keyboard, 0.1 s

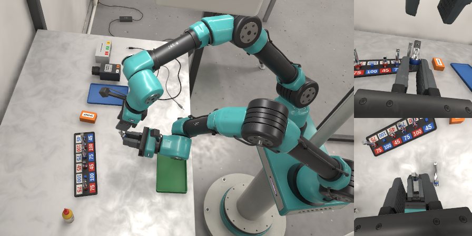R -66 873 594, -36 93 -3, 1 4 100, 30. L -51 965 588, -99 -3 13, 13 0 99, 16. Camera 1092, 11 81 58, 99 -13 0

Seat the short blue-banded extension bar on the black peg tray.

R> a3 f7 k1 L> x16
